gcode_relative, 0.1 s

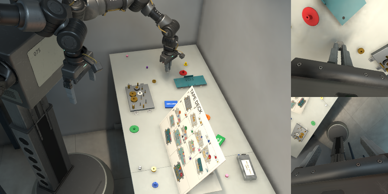R 364 -130 554, 0 0 -100, 0 -100 0, 110. L 416 628 70, 0 1 -100, -36 -93 -1, 10. Base. Camera 825 -687 1231, -27 64 -72, 92 40 1

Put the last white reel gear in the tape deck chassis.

T2 G91 G1 X-6.6 Y-24.2 Z0.7 A0.0 B0.0 C0.0 S0.2
